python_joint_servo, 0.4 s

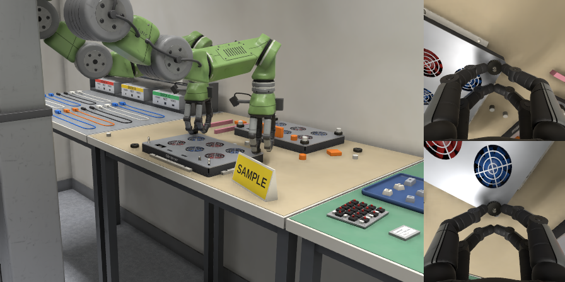R joints 2 -23 70 49 39 -118 6, 475 -212 44, 1 -2 -100, 85 52 0, 19, tips 19 -17 147, 18 18 147, -18 5 142, -18 -7 142. L joints -19 -8 47 64 136 126 0, 477 54 43, 2 -2 -100, 90 43 0, 19, tips 18 17 146, 18 -18 146, -18 -6 142, -18 6 142. Torso joints 753. Base. Camera -424 -1016 382, 64 72 -26, 75 -66 1
right.servo_j([0.027, -0.398, 1.223, 0.860, 0.674, -2.054, 0.111])
right.gripper.move(0.019)
right.move_thumb(0.019, -0.017, 0.147)
right.move_index(0.018, 0.018, 0.147)
right.move_middle(-0.018, 0.005, 0.142)
right.move_ring(-0.018, -0.007, 0.142)
left.servo_j([-0.339, -0.142, 0.813, 1.119, 2.376, 2.205, 0.008])
left.gripper.move(0.019)
left.move_thumb(0.018, 0.017, 0.146)
left.move_index(0.018, -0.018, 0.146)
left.move_middle(-0.018, -0.006, 0.142)
left.move_ring(-0.018, 0.006, 0.142)
torso.move(0.753)
base.move(0.000, 0.000, 0.000)

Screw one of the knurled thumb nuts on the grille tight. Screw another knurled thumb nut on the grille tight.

right.servo_j([0.029, -0.474, 1.342, 0.770, 0.653, -2.025, 1.030])
right.gripper.move(0.004)
right.move_thumb(0.019, -0.002, 0.141)
right.move_index(0.018, -0.004, 0.138)
right.move_middle(-0.018, -0.002, 0.139)
right.move_ring(-0.018, 0.000, 0.139)
left.servo_j([-0.348, -0.210, 0.895, 1.085, 2.380, 2.210, -0.929])
left.gripper.move(0.004)
left.move_thumb(0.018, 0.003, 0.141)
left.move_index(0.018, 0.002, 0.139)
left.move_middle(-0.018, 0.002, 0.139)
left.move_ring(-0.018, -0.001, 0.139)
torso.move(0.756)
